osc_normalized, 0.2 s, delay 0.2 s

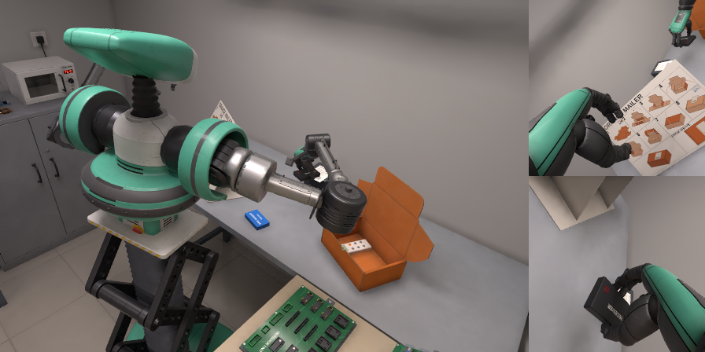R 476 -285 185, 32 -20 -92, 55 83 1, 50, tips 15 15 124, 23 80 125, 7 79 126, -10 43 56, -22 41 51. L 386 281 403, 33 -16 -93, -62 70 -34, 40, tips 15 -19 124, 24 -74 125, 6 -74 125, -10 -40 66, -22 -39 59. Base. Camera -563 -626 843, 76 37 -54, 47 -88 5

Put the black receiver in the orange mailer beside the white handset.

[0.000, 0.000, 0.000, 0.000, 0.000, 0.000, 0.27, -0.008, -0.007, 0.000, 0.000, 0.000, 0.000, 0.000, 0.000, 0.000, 0.000, 0.000, 0.000, 0.000, 0.000, 0.000, 0.000, 0.000, 0.000, 0.000, 0.000, 0.000, 0.16, 0.000, 0.000, 0.000, 0.000, 0.000, 0.000, 0.000, 0.000, 0.000, 0.000, 0.000, 0.000, 0.000, 0.000, 0.000, -0.070, -0.128, -0.177]
